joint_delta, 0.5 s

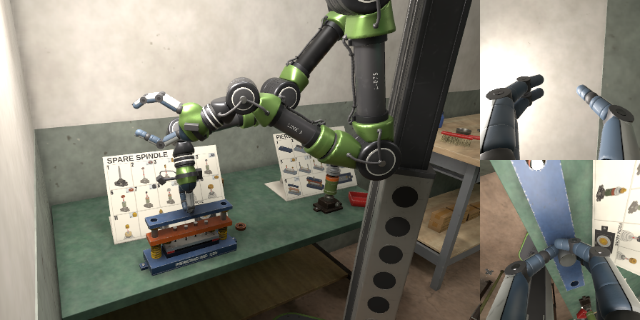R joints -40 34 47 31 -82 93, 483 168 961, 2 -18 -98, 57 -81 16, 3, tips 0 -9 143, 12 1 140, -12 22 149. L joints 17 -20 139 0 -66 0, 512 356 1284, 96 29 4, 4 1 -100, 50, tips 0 35 145, 12 -33 146, -12 -33 147. Torso joints 837. Base. Camera 103 1019 1489, 24 -90 -37, -96 -27 4

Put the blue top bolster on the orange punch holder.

R499507479499512495497t500522487i500495497m500471488 L500499500500501500501t500500500i500500500m500499500 B500500500
